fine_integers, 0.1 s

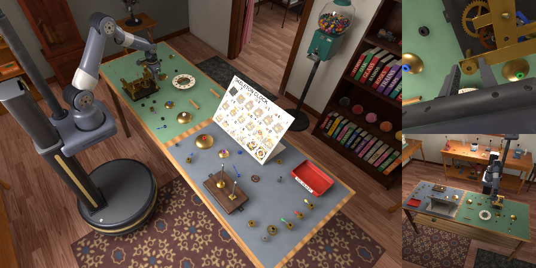R 544 152 106, 0 -1 -100, 2 100 -1, 34. Base. Camera 1 -1084 1099, 38 52 -77, 80 -60 -1
54389,15169,10579,-366,-31410,124,3421,0,0,0

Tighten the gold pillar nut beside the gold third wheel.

54362,15148,10624,-4601,-31061,143,1521,-6,2,3
